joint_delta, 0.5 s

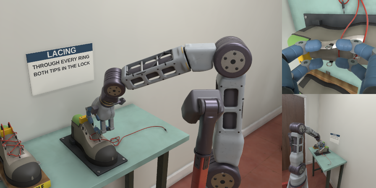R joints -48 -1 115 -24 45 -126, 698 310 123, 47 8 -88, -87 -12 -48, 22, tips 18 -19 131, 18 19 131, -18 19 131, -18 -19 130. Torso joints 174. Base. Camera -189 696 697, 76 -51 -41, -55 -84 2

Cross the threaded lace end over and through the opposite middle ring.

R674583429736651183484t500506499i500492496m500492497r500508497 B500500500
